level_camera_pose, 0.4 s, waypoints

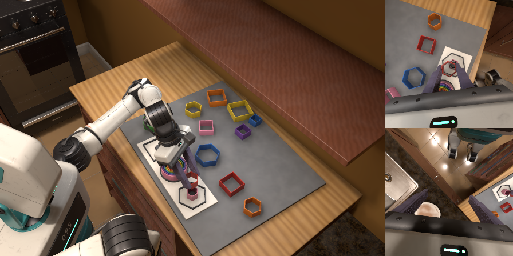R -94 738 207, 0 100 0, 21 0 98, 128. L -9 921 599, 33 93 -17, -48 1 -87, 42. Base. Camera 1911, 0 75 66, 100 0 0
R477684302500600500521500598128 L498730400533593483452501413042 B500500500

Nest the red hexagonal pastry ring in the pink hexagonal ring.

L499731395533593482452500412040
